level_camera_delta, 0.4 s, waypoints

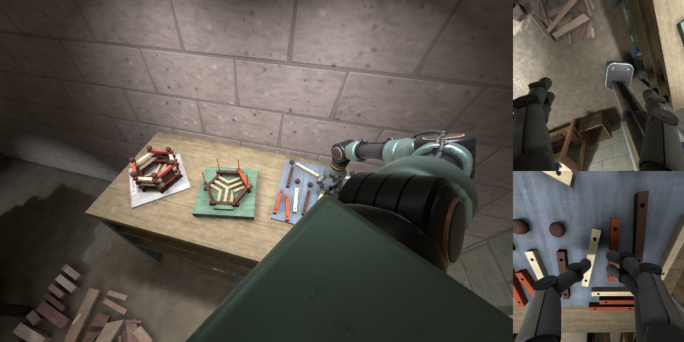R 322 747 520, 0 100 -2, 98 0 -22, 21, tips 0 -19 145, 12 19 147, -12 19 147. L -481 241 -94, 0 100 0, 71 0 71, 126, tips 0 75 145, 12 -74 147, -12 -74 147. Base. Head -45 50. Camera 1683, 0 77 64, 100 0 0

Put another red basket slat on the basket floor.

R526512487502503500499t500501500i500500500m500500500 L500500500 B500500500 E501500
